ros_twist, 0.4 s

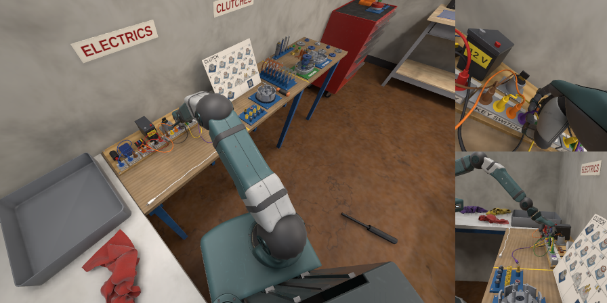R 765 196 905, 13 4 -99, 96 24 14, 0, tips 17 35 106, 21 53 106, 7 44 68. Base. Camera 9 151 1629, 56 -18 -81, -30 -95 0

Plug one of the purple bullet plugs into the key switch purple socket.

twist: {linear: {x: -0.004, y: -0.003, z: 0.070}, angular: {x: 0.00, y: 0.00, z: 0.00}}
gripper: {position: 0.009}
thumb: {thumb_x: 0.000, thumb_y: -0.016, thumb_z: 0.003}
index: {index_x: -0.005, index_y: 0.025, index_z: 0.007}
middle: {middle_x: -0.002, middle_y: 0.002, middle_z: 0.009}
cmd_vel: {linear: {x: 0.000, y: 0.000}, angular: {z: 0.000}}
